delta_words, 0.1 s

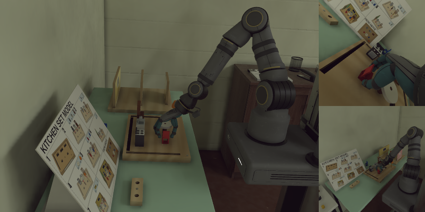R 61 583 1025, -2 100 -4, -100 -2 -3, 35, tips 13 16 104, 17 63 105, 4 64 105. Base. Camera 621, 2 41 91, 100 -6 0

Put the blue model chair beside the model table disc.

R left 21 up 35 away 3 cw 1 open 5t500497500i500502500m500502500 B500500500
